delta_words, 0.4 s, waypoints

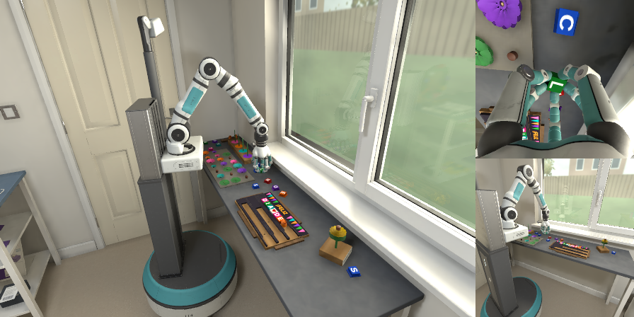R 99 716 1374, -1 100 0, 89 1 -46, 29, tips 0 -21 146, 22 -7 146, 14 19 147, -14 18 146, -21 -7 147. Base. Camera 776, -2 42 91, 100 6 0

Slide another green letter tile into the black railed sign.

R right 9 up 13 near 141 tipnear 1 ccw 3 tipleft 2 close 14t500504498i491504495m494492495r505494496l510505494 B500500500
